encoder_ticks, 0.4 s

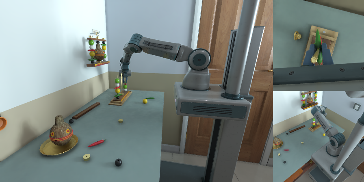R joints 7 74 -55 71 -121 -39 4, 618 -447 131, 15 -40 -90, -94 -35 0, 15. Torso joints 592. Base. Camera 229 862 434, 20 -94 -28, -98 -21 1
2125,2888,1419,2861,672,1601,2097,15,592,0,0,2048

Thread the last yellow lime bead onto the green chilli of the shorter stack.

2118,2879,1416,2871,670,1598,2095,30,592,0,0,2048
